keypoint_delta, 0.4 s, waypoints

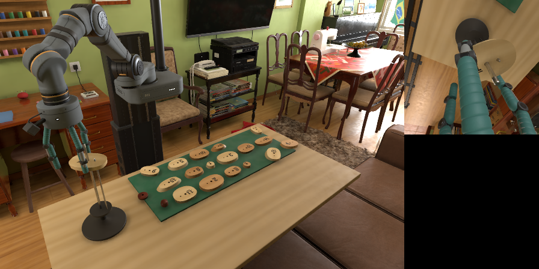R -378 455 642, 2 100 1, 96 -2 28, 93. Base. Camera 1526, 0 49 87, 100 1 0

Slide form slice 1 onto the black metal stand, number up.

R480513495549514513533477508 B500500500
